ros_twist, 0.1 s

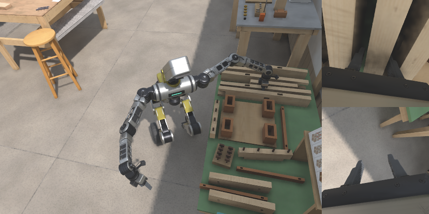R 623 -360 163, 21 35 -91, 65 65 40, 59. L 60 750 57, 0 0 -100, 87 -50 0, 50. Base. Camera 1204 -295 1459, -66 10 -74, 26 96 -10

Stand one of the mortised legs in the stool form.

right_twist: {linear: {x: 0.000, y: 0.000, z: 0.000}, angular: {x: 0.00, y: 0.00, z: 0.00}}
right_gripper: {position: 0.059}
left_twist: {linear: {x: 0.000, y: 0.000, z: -0.005}, angular: {x: 0.00, y: 0.00, z: 0.00}}
left_gripper: {position: 0.050}
cmd_vel: {linear: {x: 0.000, y: 0.000}, angular: {z: 0.00}}
